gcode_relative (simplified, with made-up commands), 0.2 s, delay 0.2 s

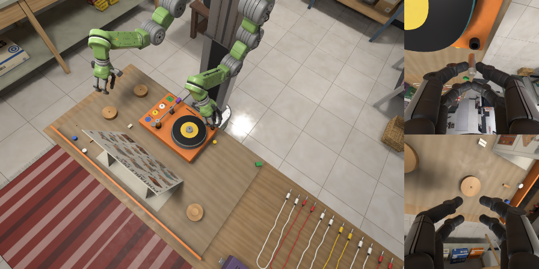R 654 -197 209, 25 0 -97, 89 39 24, 26, tips 18 -22 147, 18 21 147, -18 21 147, -18 -22 147. L 415 317 145, -8 56 -83, -99 -16 -1, 9, tips 19 13 146, 18 -12 146, -18 -6 144, -18 6 143. Base. Camera 931 517 1114, -39 -20 -90, -62 78 10

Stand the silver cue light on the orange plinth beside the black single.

T1 G91 G1 X0.5 Y0.1 Z-0.3 A0.0 B0.0 C0.0 S26.4
T2 G91 G1 X0.3 Y-0.3 Z-0.6 A0.0 B0.0 C0.0 S0.0
T2 M100 (index) 0.0 -1.0 0.2
T2 M100 (middle) 0.0 -1.1 0.5
T2 M100 (ring) 0.0 1.1 0.5
